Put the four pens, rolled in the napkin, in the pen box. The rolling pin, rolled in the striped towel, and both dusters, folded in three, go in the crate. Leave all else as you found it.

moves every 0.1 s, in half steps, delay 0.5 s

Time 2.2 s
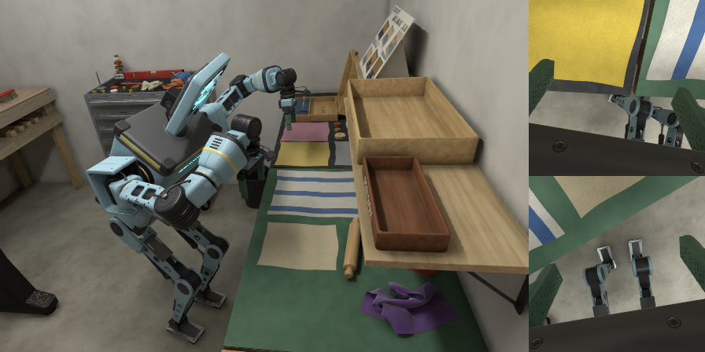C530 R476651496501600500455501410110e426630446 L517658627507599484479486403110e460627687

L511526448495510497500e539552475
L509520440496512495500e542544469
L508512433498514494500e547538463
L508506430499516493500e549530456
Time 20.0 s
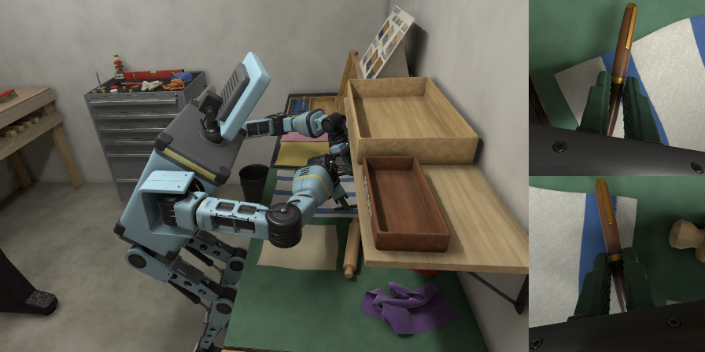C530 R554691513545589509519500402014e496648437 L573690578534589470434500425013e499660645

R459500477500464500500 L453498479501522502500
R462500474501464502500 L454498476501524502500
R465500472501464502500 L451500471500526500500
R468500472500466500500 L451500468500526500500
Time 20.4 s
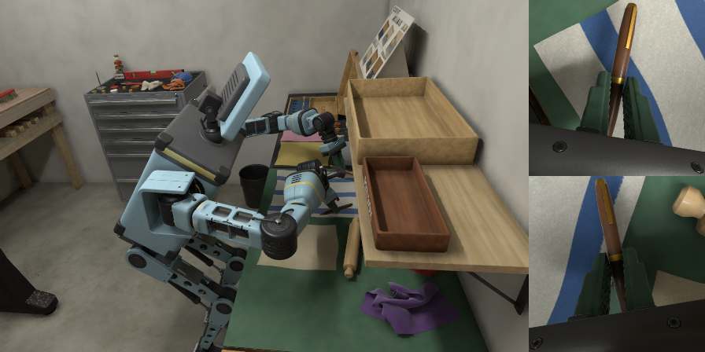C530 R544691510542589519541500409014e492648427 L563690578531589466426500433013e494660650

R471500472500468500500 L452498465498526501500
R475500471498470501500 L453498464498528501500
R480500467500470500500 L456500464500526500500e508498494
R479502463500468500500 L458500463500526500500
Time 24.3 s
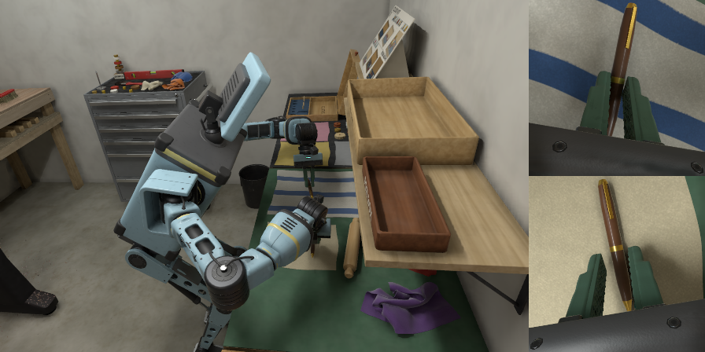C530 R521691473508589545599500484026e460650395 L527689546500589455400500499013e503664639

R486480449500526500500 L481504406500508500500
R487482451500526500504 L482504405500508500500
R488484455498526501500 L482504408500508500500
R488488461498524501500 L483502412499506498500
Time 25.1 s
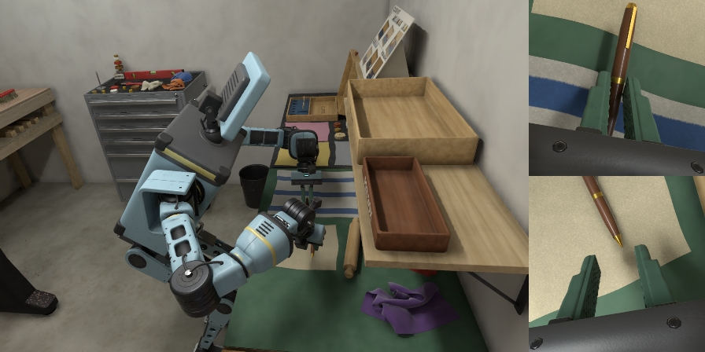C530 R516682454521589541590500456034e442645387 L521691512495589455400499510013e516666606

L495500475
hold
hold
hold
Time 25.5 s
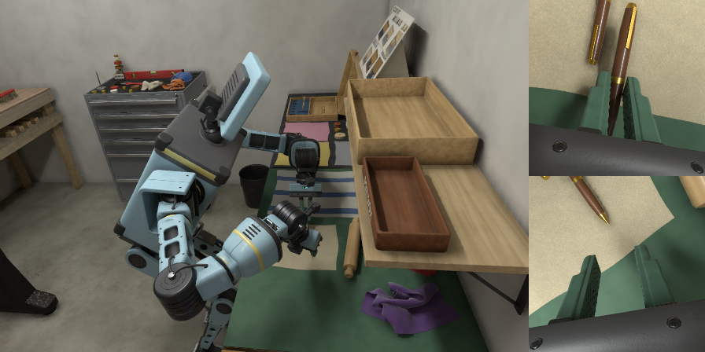C530 R514680448525589538583500444034e436645386 L518691495493589455401500514013e517665591

hold
hold
L497506487
L495512473
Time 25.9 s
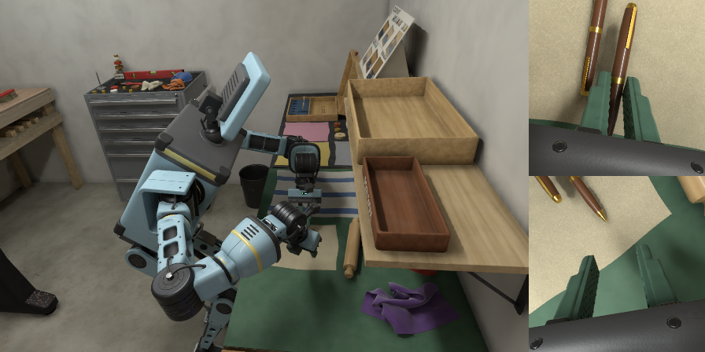C530 R514680448525589538583500444037e436645386 L517691490493589455401500516013e517665588

L492514462
L492516462e497498469
L493516467
L495514475
L497514487
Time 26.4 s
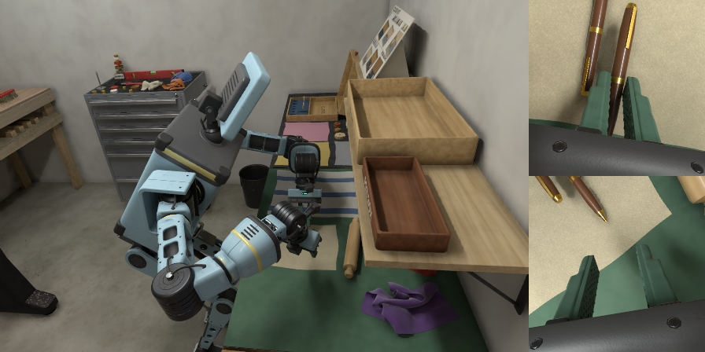C530 R514680448525589538583500444037e436645386 L516692489493589455401500516013e517665585

L499512493
L500510497
L499508498
hold
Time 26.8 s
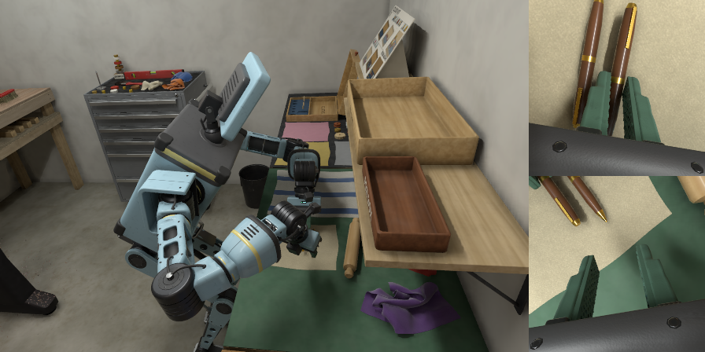C530 R514680448525589538583500444037e436645386 L515695481493589455401500516013e516666579

L500502500
hold
hold
L500500500500500500514
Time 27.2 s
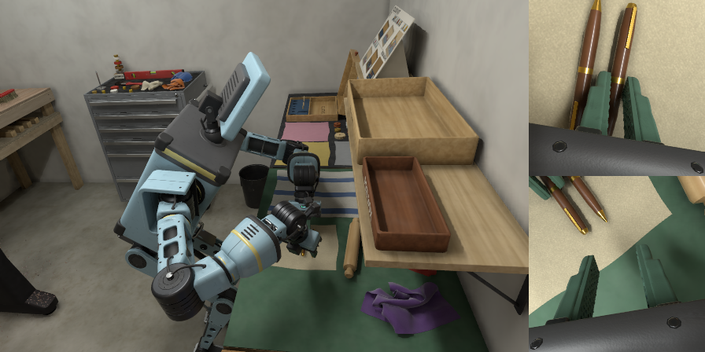C530 R514680448525589538583500444037e436645386 L515698480493589455401500516013e516667578

L500500500500500500506
hold
hold
hold
hold
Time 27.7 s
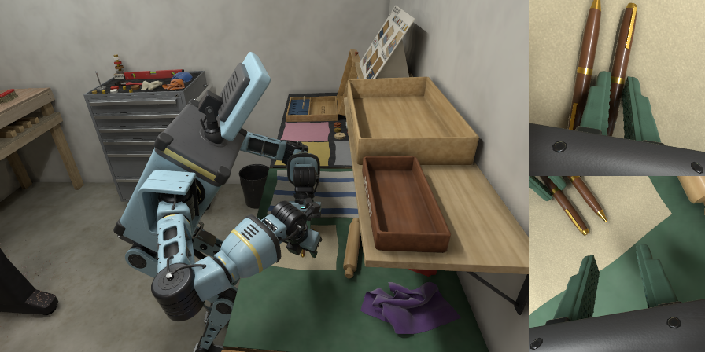C530 R514680448525589538583500444037e436645386 L515698480493589455401500516013e516667579

hold
hold
L501492502
L501480504
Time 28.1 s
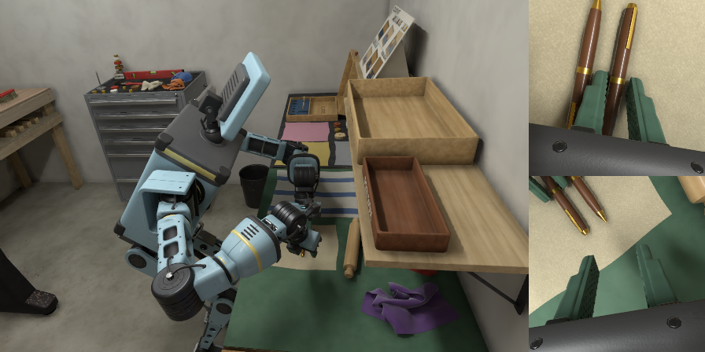C530 R514680448525589538583500444037e436645386 L515698480493589455401500516019e516667579

L501470510
L501468517
L505472522500498500500
L509482529500496500500
L512492539500490500503
L519494550500484500500
L524496559500478500500
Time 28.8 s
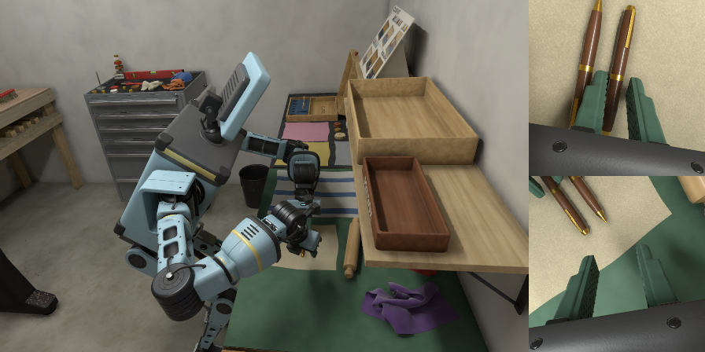C530 R514680448525589538583500444037e436645386 L515694481493589455401500516019e517665580

L527496566500472500500
R501500504500502500500 L531496571500470500504e499496569
R502502509500506500500 L535496575500466500500
R506502519500510500500 L538498575500464500500
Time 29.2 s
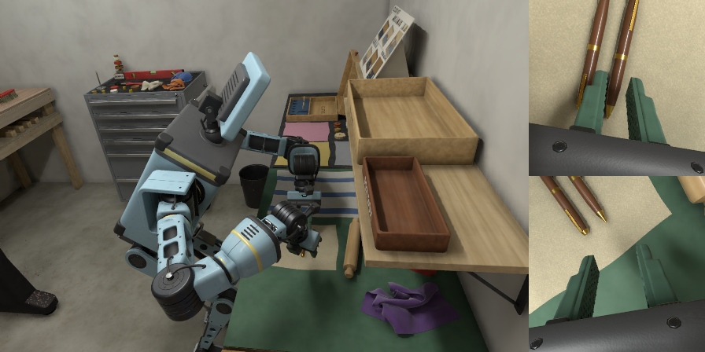C530 R514680448525589538583500444037e436645386 L517690488495589455401500510022e518664588

R506504529500514500500 L539498574501464502500
R508504540500518500500 L540498571501466502504
R510506549500524500500 L539498564500468500500
R513506555500528500500e546496514 L538500557500468500500
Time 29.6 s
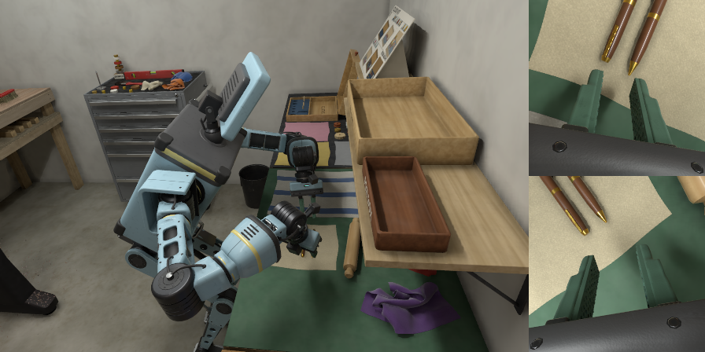C530 R514680448526589537582500443037e437645386 L523689503505589455401500489026e517664602

R515506561500530500500e554492517 L541500554500466500500
R516508562500530500500 L543500553500466500500
R515508564500530500500 L546502550500466500500
R516508562500530500500 L551502548500464500503
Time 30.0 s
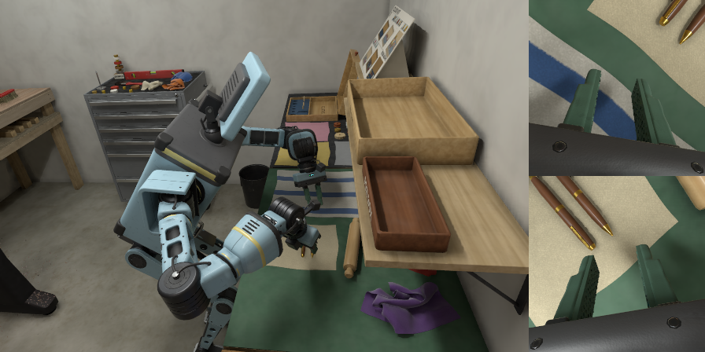C530 R516681455530589534575500434037e442645387 L531689519516589458407500464030e514664615

R517508559500528500500 L556502547500462500500
R518508558500526500500 L557500546500462500500
R522508560500524500500 L559500544502464499500
R531506561500524500500 L562502542502464499500e501490507
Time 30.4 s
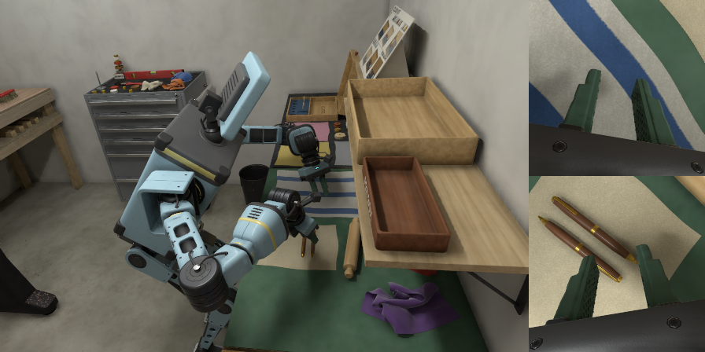C530 R519682468537589527559500419037e456644393 L540689531526589463419500442030e512664623

R538506563500524500500e570494564 L564502538500464500500e503490503
R545508562500524500500e568492571 L564500535500468500503
R550506562500524500500 L564500529499470498500
R556508563500524500500 L563502525499474498500
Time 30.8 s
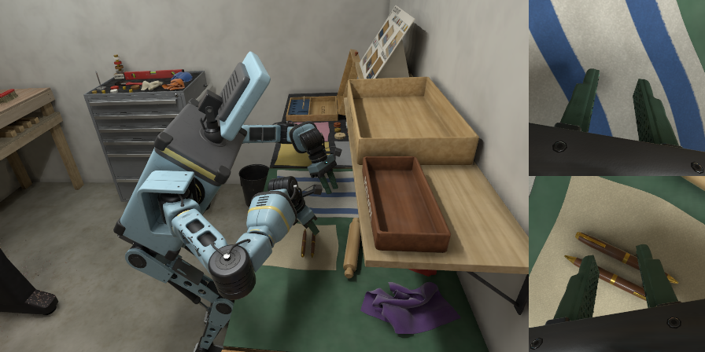C530 R523684481542589519541500409037e471645402 L552689541535589471438500422033e510663626

R560508562500524500500 L562502521500478500500
R564508556500522500500 L564502516502482499500
R564508551499520498500 L567504511502484499500
R563508543500516497500e529498568 L572504507500486500500
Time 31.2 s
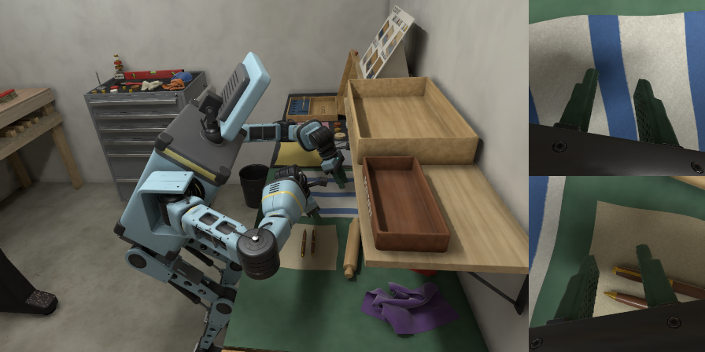C530 R531686495544589511524500403037e486644417 L565689549541589481459500409036e511662625

R561508537502512499500e522498560 L576504506499488498500
R564508529502510499500e518500555 L576506503499490498500
R569510523500508497500e516502552 L574508500502490499500
R575508517500506497500 L568508500502492499500
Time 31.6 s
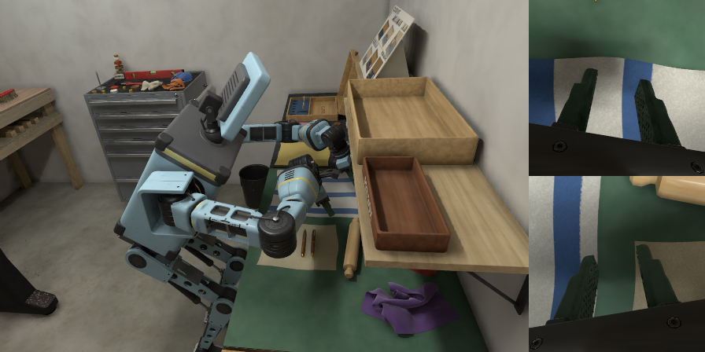C530 R544687508545589503507500400037e496645435 L579690554544589488474500403036e514661620

R580508513500506497500 L557510499
R582508509500504497500 L544510496499498498500
R580510508500504497500 L535514494
R575510505 L529516494
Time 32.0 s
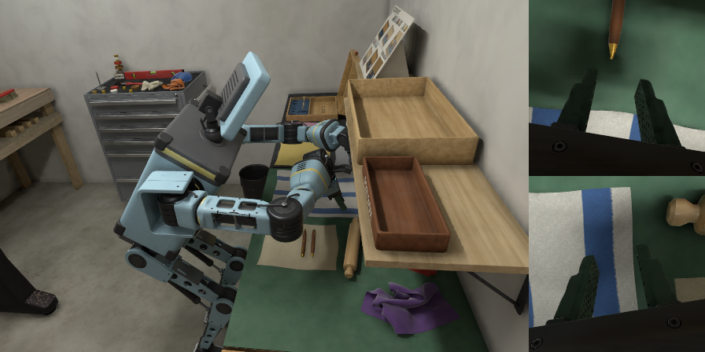C530 R557689516545589499497500400037e500645448 L595692555544589492483499402036e517658609

R562510502500502497500 L523518496
R550510500 L519518497
R537514497500500497500 L513516497
R530518495 L509510498
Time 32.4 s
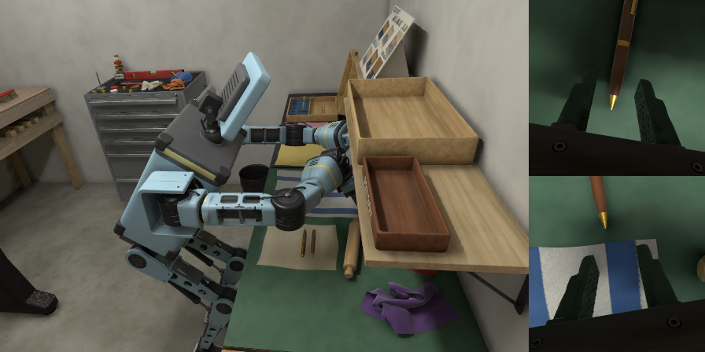C530 R574691519546589497493500400037e502646461 L606694555544589493486500401036e519656600

R526520496499500496500
R521518497
R514514498
R507510499
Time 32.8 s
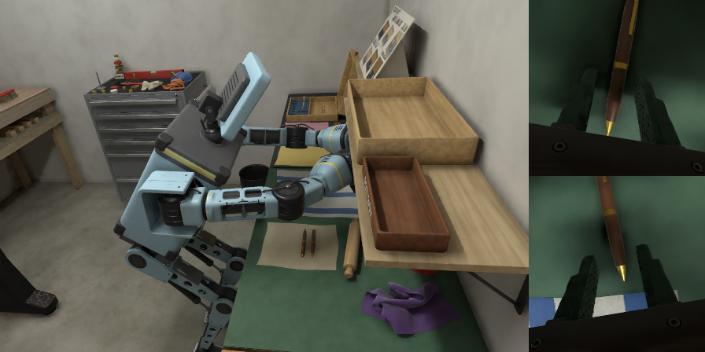C530 R586693520546588496491500400037e502648472 L611698554545589493486500401036e519656594

hold
hold
R502502499500500500495 L500502500500500500495
hold
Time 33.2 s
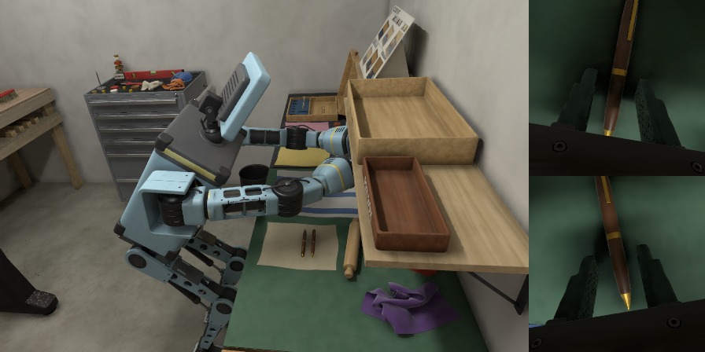C530 R591698519548588495491500400037e502649477 L612699554545589493486500401036e519656593

R500502500500500500495
L500500500500500500495
R502502499500500500495
L500500500500500500495
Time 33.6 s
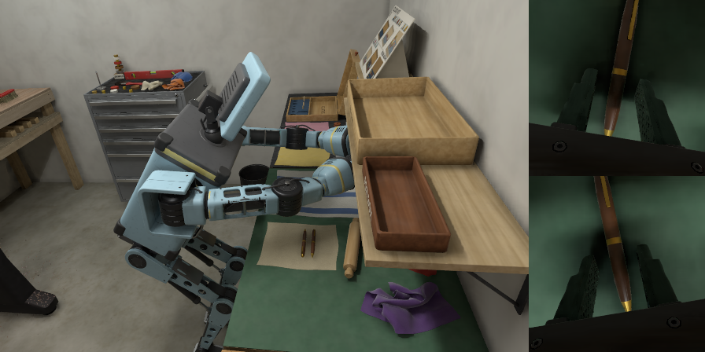C530 R592698519548587496491500400032e501650478 L612699554545589493486500401035e519656593

R500500497500500500495
L500500500500500500495
R500500500500500500495
L500500500500500500495
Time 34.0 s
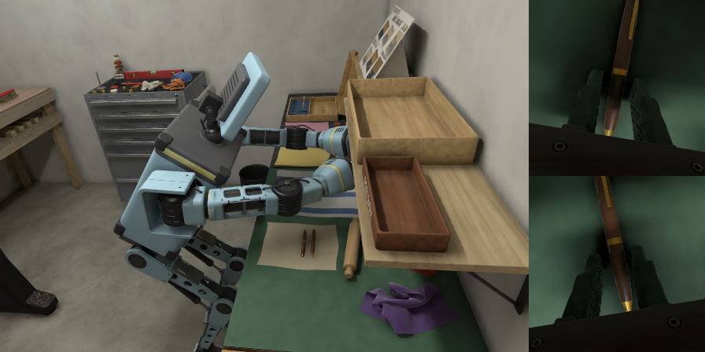C530 R592698519548587496492500400022e501650478 L612699554545589493486500401026e519656594

R500502500500500500496
R500502500 L500500500500500500496
R500500500500500500496
R500500500500500500505 L500500500500500500496
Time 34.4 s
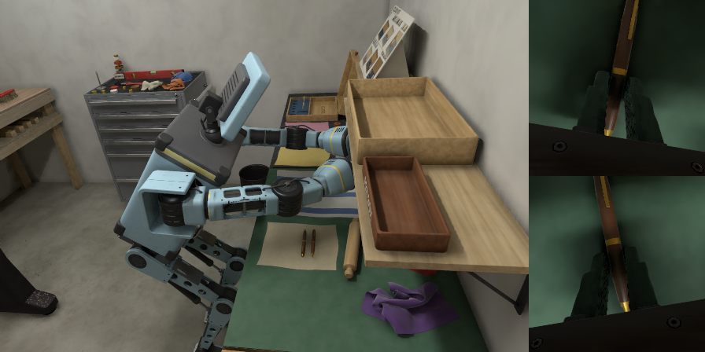C530 R592698519548587496492500400014e501650477 L611699554545589493486500401016e519656594

L500500500500500500505
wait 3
R498492501 L498490501
R496482501 L496480501
R492474499 L492474499
R487476500e504484483 L487478500
R477482501500498500500e503484466 L480484504
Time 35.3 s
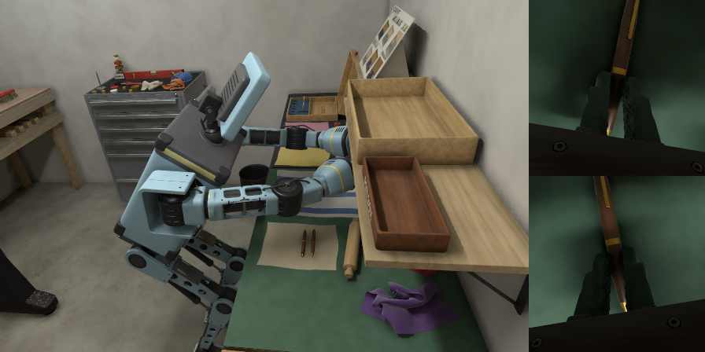C530 R592698519548587496492500400014e501650477 L611699554545589493486500401013e519656594

R462488501500496500500 L471488509500502500500e498500544
R439494502500492500500 L458492509500506500500
R422494504498490501500 L448490513500508500500
R412494504500486503500 L438494516500510503500
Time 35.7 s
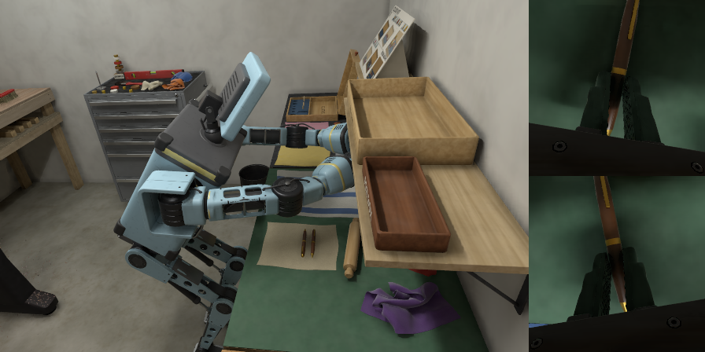C530 R590694519548587496492500400014e502648474 L610695554545589493486500401013e519655596

R409496504500484503500e490498433 L431496517500512503500
R413498500501482502500e489496438 L426496518501514502500
R422498498501482502500 L425496520500516500500
R434496493500480503500 L425498520498518501500
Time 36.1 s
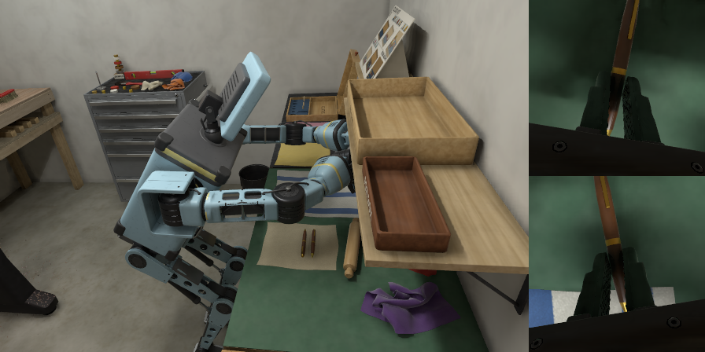C530 R578692519549587498497500400014e502647461 L601692556545589492482500402013e518657608

R444496490498478501500 L428498517500518503500
R450498487500476500500 L435498513501518502500
R450500485500474500500 L441498511501518502500
R452498481501470502500 L447498509500518500500e478496539
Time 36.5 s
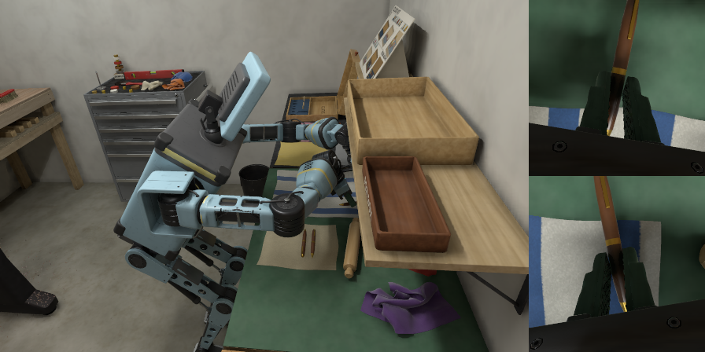C530 R560691519549587505509500400014e500646447 L586691560544589488473500404013e513660622

R452498478501468502500 L451500505498520501500
R454498474500466500500e472496445 L453500501498524501500
R457500471500464500500e468496444 L452498496500526500500
R458498470500464500500 L452498493500530500500
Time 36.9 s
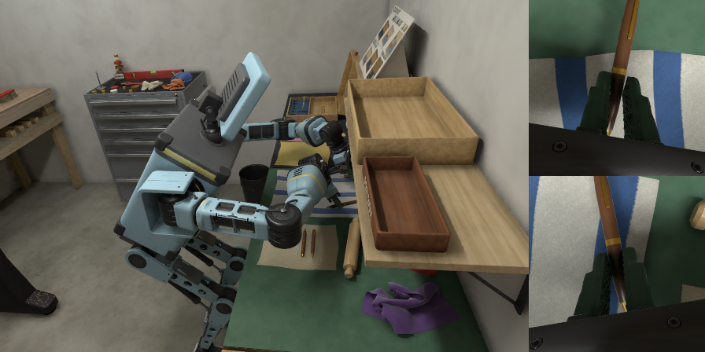C530 R549691516547587513527500404014e496647437 L572690563542589482460500408013e507662633

R460500468501464502500 L453500491501532502500
R463498466501466502500 L451500489501534502500
R467498465500466500500 L453498485500534500500
R470500465500466500500 L454498484500534500500
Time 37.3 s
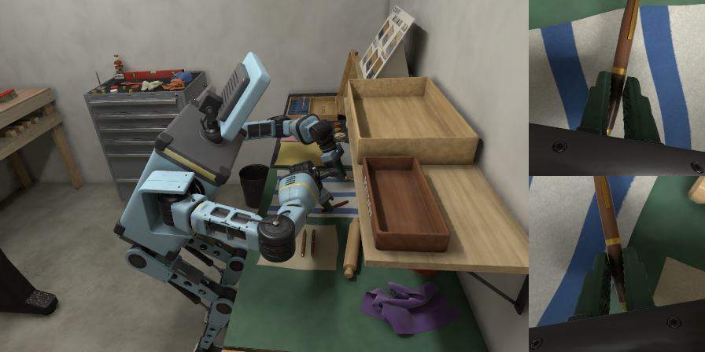C530 R539690511543587524550500413014e490647424 L561690563539589475446500416013e503661640

R473500462500468500500 L453498482500536500500
R475502458498470501500 L455500481498536501500
R475502455498470501500 L458500481500536503500
R476504450500468500500 L462500480501534502500
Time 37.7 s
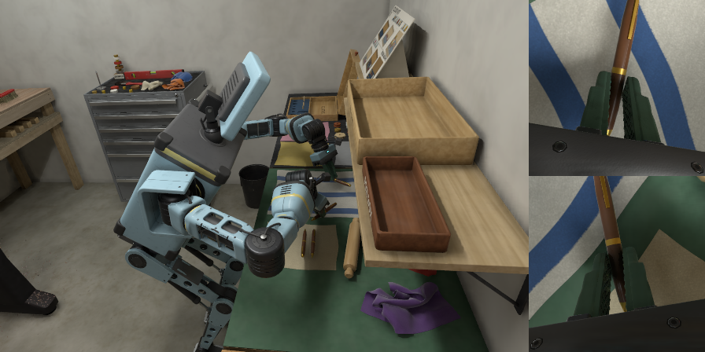C530 R531690504535587535571500429014e482648413 L551689560531589467427500432013e500662644

R477506446500468500500e452500462 L465498480500532500500
R476506441501468502500e452498465 L466498482500530500500
R478506443500468500500 L470500483500528500500
R481508447500472500500 L476500484500526500500
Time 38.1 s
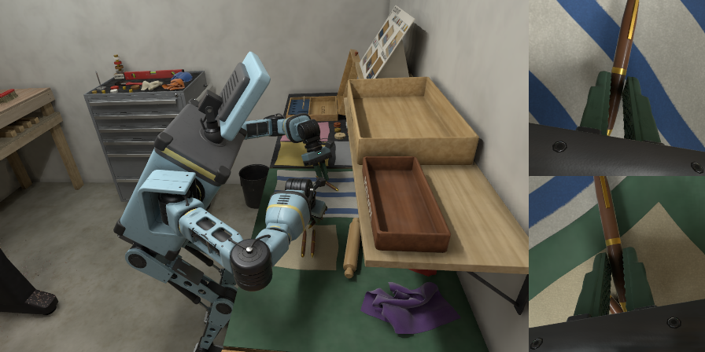C530 R525690494524587542587500450014e474649405 L540689555519589459410500457013e499662645

R485506452500476500500 L480500486500522500500
R488506461500482500500 L485500489500518500500
R491504471500486500500 L488500492500514500500
R495502485500492500500 L493500495
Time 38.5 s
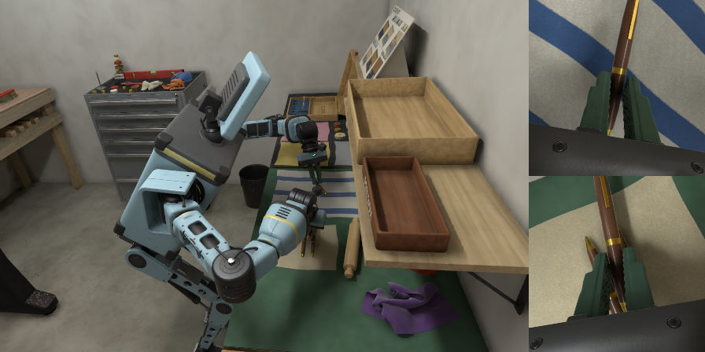C530 R520691483515587546595500469014e463649397 L534689552512589456403500475013e500663643

hold
hold
hold
R500504500
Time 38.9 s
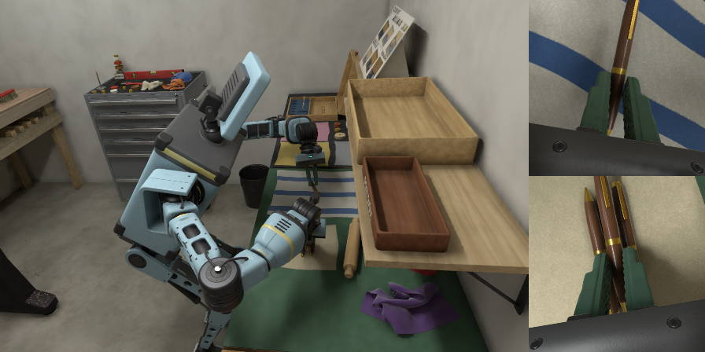C530 R518693474508587548599500483014e458650394 L531689549505589455401500489013e501663642

R502510499
R502512499
R501508502500500500514
R501504502500500500507
hold
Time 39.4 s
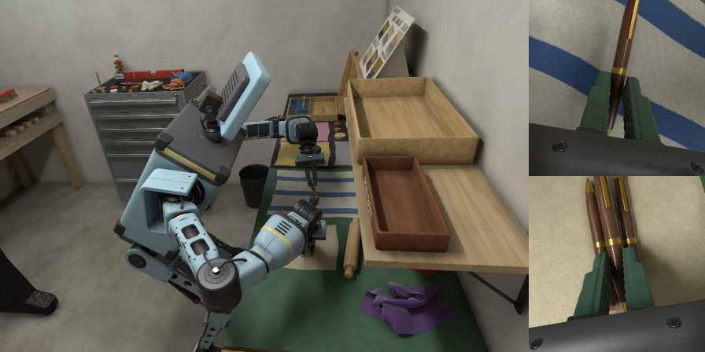C530 R518693473508587548599500484014e457650394 L530689549505589455401500489013e501663642

hold
hold
hold
hold
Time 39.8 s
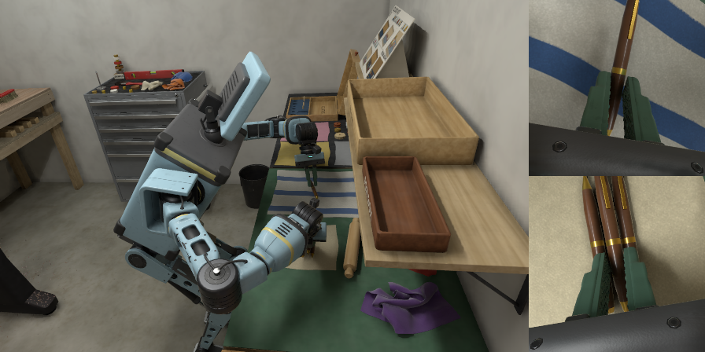C530 R518695473508587548599500485020e458651394 L530689549505589455401500489013e501663642

hold
R499490496
R498480488 L499500498
R497474484 L498500491500502500500
R497474481 L496500480
R499474477497502500500 L496500464500504500500
R499476474496502501503 L493500448500506500500e529496457
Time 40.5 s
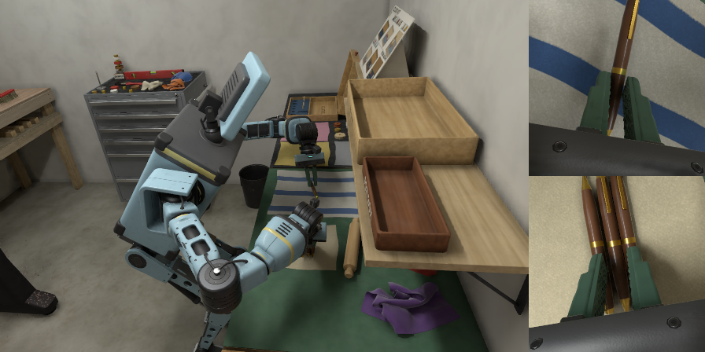C530 R518695473508587548599500484021e457651394 L530689549505589455401500489013e501663642

R500476469494504502500e489480493 L488502434500508500500
R502476462490506503500 L488500424500510500500
R502476456487510503500 L487500414500512500500
R504478455487510503503 L486500407500512500500
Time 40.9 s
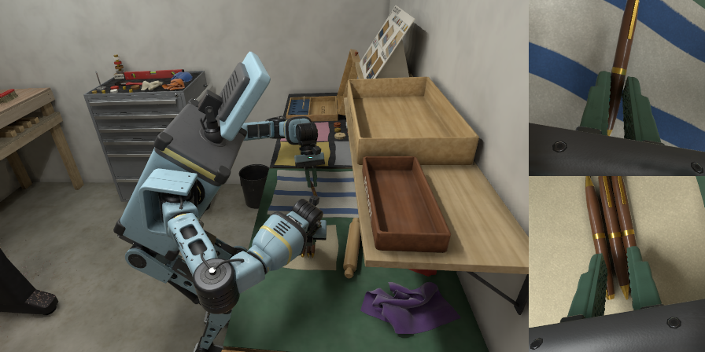C530 R517689470508587548599500484021e455649392 L530689546505589455400500490013e503664638

R504480455485510505500 L484502404500512500500
R505482456485510505500 L484502404499512498500
R506484461487510503500 L485502405499512498500
R506486464487510503504 L485502408500510500500
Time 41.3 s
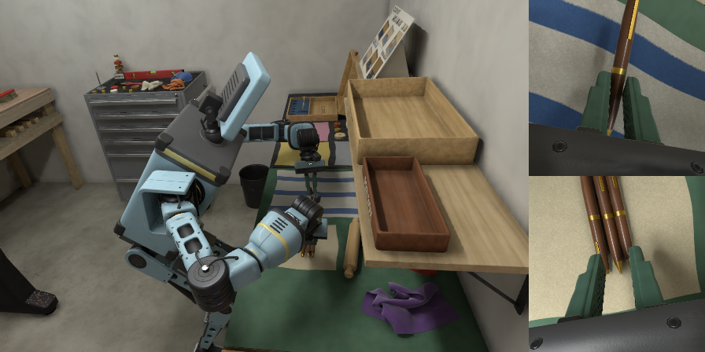C530 R518684463508590542598500480024e453645391 L528689531501589455400500497013e511664624

R504488471488508502500 L485502415500510500500e509490421
R502492477491506502500 L487500427499510498500e504490434
L491500440499508498500e500492445
L492500454
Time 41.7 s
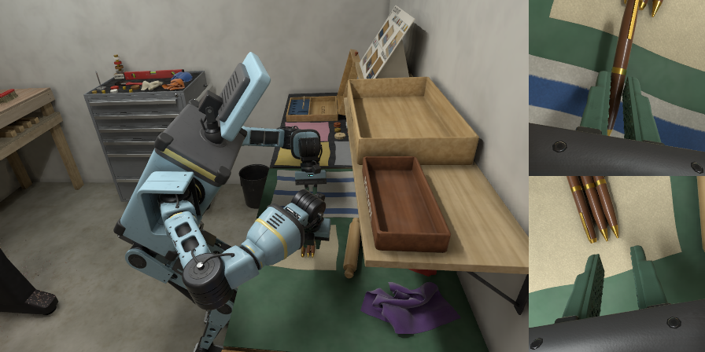C530 R519680453509594532596501473027e452643391 L525690510497589455400500506013e517665604

L496500474500502500500
R500500500
hold
hold
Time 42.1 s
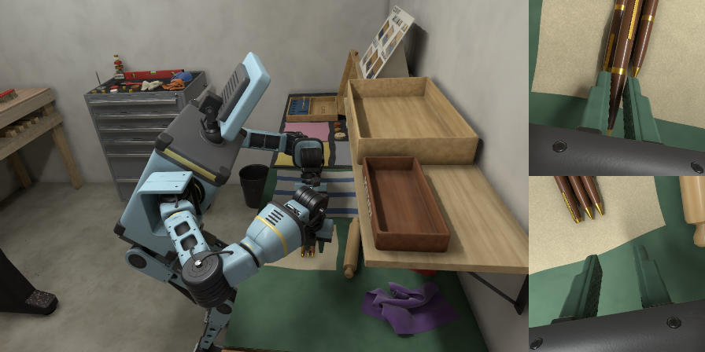C530 R519677447508596525595500467031e452641391 L522690493494589455401500514013e518663589

hold
L498504488
L498508476
L497512469
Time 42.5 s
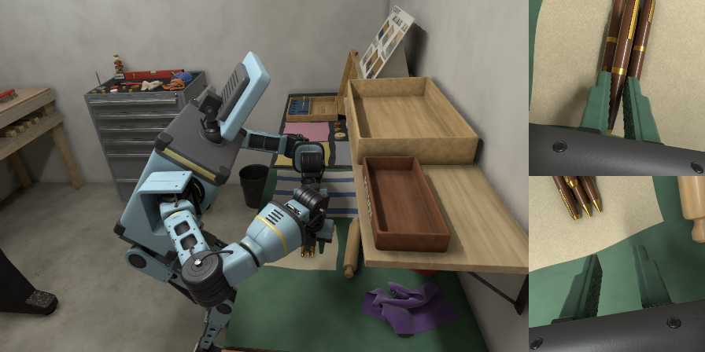C530 R519678447508596525595500467031e452641391 L522690488493589455401500516013e518662586

L496512467
L498512473
L497510481
L499508490
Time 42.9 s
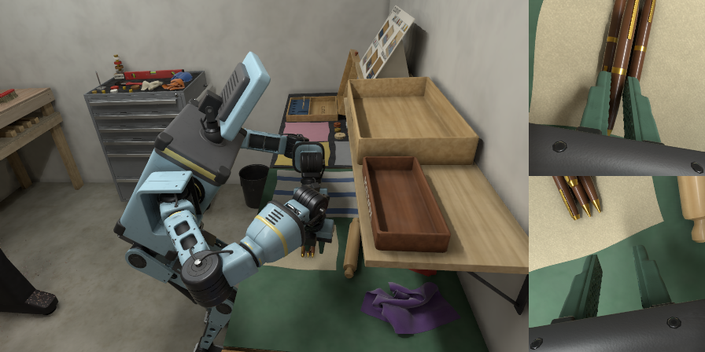C530 R519677447508596525595500467031e452641391 L521690487493589455401500516013e518663583

L500508497
L500508500
L500506500500500500515
L500502500500500500507
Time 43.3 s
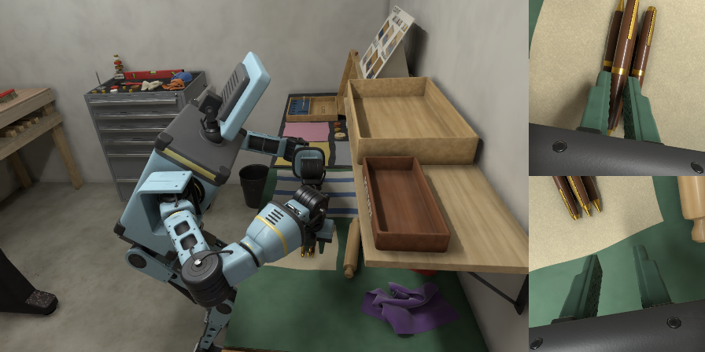C530 R519677447508596525595500467031e452641391 L521693481493589455401500515013e517663578

hold
hold
hold
hold
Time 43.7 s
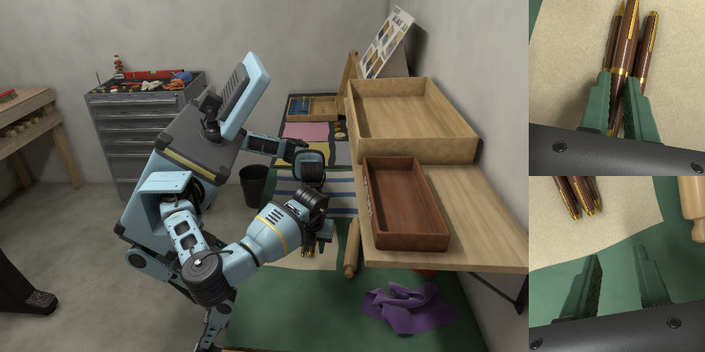C530 R519677447508596525595500467031e452641391 L521695480493589455401500516013e516664578

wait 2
L501490504
L501478507
L501472510
L502474512
L507480518503500500500
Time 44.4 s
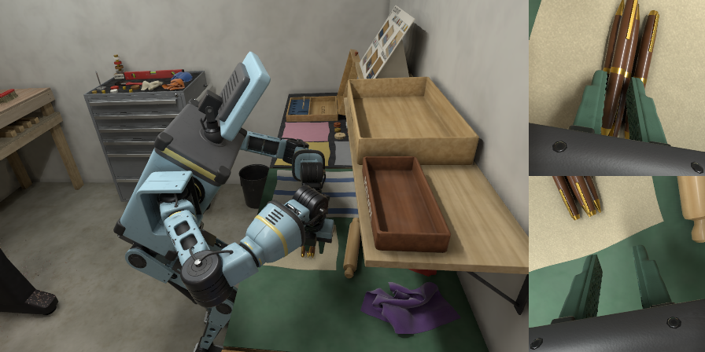C530 R519677447508596525595500467031e452641391 L521695480493589455401500516020e516664578

L513484521509500498504
L521488527516500497500
L527490532521500497500
L533492535526500496500
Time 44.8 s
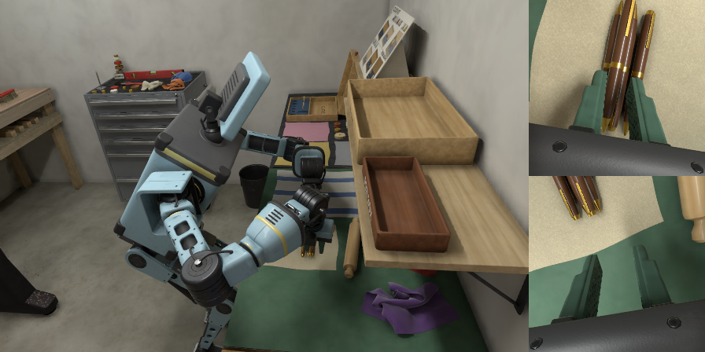C530 R519677447508596525595500467031e452641391 L521690482493589455401500515020e517662579

L535492535527500495504
L534492534527500495500
L532492531525500495500
L528494526522500495500e500468487
